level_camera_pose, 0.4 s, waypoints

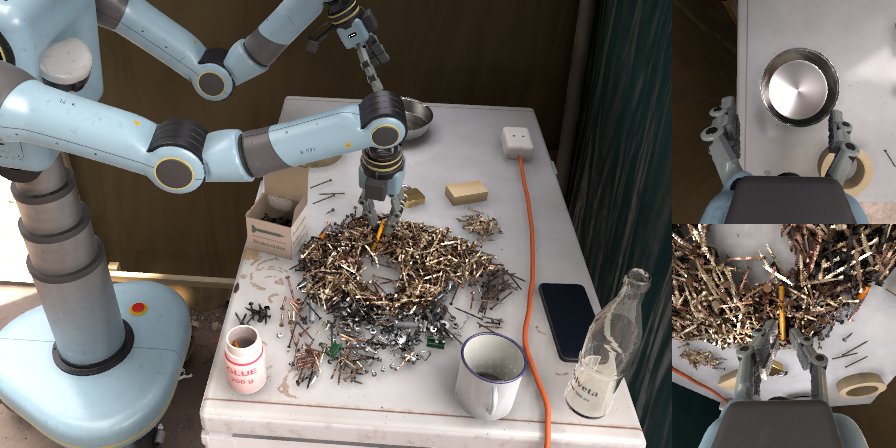R 93 714 901, 6 98 18, -95 0 30, 17. L 106 634 1296, 51 86 -3, -7 0 -100, 104. Camera 743, 1 63 78, 100 -2 0
R523679475506598518405500530017 L527658574551586497493500400104

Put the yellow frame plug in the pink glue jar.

R523680475506598519405500531016
